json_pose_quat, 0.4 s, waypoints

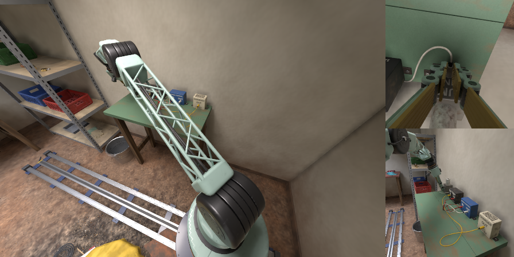R 1137 -287 61, 14 -36 -92, 93 36 0, 11. Base. Camera 34 149 628, 47 -53 -70, -75 -66 0
{"arm": {"position": [1.137, -0.287, 0.061], "rotation": [0.163, 0.557, 0.807, -0.110], "gripper": 0.011}, "base": [0.000, 0.000, 0.000]}

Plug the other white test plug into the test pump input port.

{"arm": {"position": [1.137, -0.288, 0.062], "rotation": [0.163, 0.557, 0.806, -0.112], "gripper": 0.060}}
